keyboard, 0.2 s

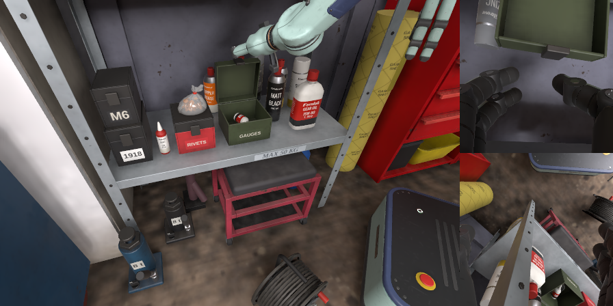R 498 181 659, 0 100 0, -48 0 -88, 152, tips 0 -92 177, 15 90 178, -15 90 178. L 53 230 795, -36 37 86, -88 18 -44, 40, tips 0 32 176, 15 -31 178, -15 -31 178. Camera 523, -1 65 76, 100 1 0

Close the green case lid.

L> a19 f2 w35 i2 e1 j4 x1
